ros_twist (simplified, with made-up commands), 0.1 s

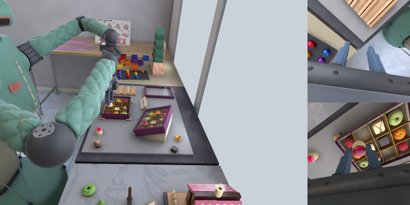R 612 -46 910, 0 -1 -100, 29 96 -1, 32. L 579 307 960, 0 0 -100, -86 -51 0, 40. Base. Camera 745 -923 1428, 10 86 -50, 99 -6 9

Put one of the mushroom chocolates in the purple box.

right_twist: {linear: {x: -0.021, y: 0.045, z: -0.019}, angular: {x: 0.02, y: -0.02, z: 0.63}}
right_gripper: {position: 0.032}
left_twist: {linear: {x: 0.000, y: 0.000, z: 0.000}, angular: {x: 0.00, y: 0.00, z: 0.00}}
left_gripper: {position: 0.040}
cmd_vel: {linear: {x: 0.000, y: 0.000}, angular: {z: 0.00}}
